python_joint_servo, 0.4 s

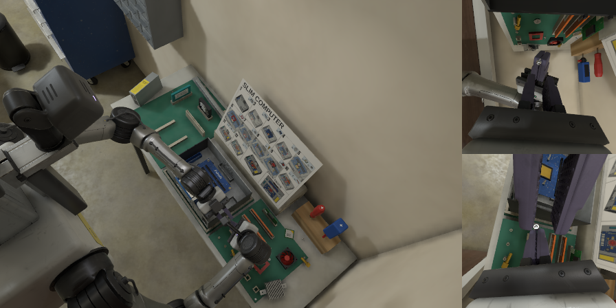R joints 6 20 5 108 61 -99 80, 443 -257 128, 16 64 -75, 88 25 40, 1. L joints 55 6 -84 92 52 -37 -14, 429 -222 179, 12 -81 -57, 97 -3 24, 17. Torso joints 466. Base. Camera 192 -389 1254, 34 28 -90, 75 -66 8
right.servo_j([0.103, 0.341, 0.094, 1.877, 1.066, -1.725, 1.396])
right.gripper.move(0.001)
left.servo_j([0.952, 0.098, -1.472, 1.603, 0.912, -0.650, -0.239])
left.gripper.move(0.017)
torso.move(0.466)
base.move(0.000, 0.000, 0.000)

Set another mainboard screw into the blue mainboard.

right.servo_j([0.075, 0.328, 0.143, 1.897, 1.164, -1.701, 1.706])
right.gripper.move(0.000)
left.servo_j([0.951, 0.101, -1.472, 1.605, 0.915, -0.646, -0.242])
base.move(0.000, 0.000, -0.001)
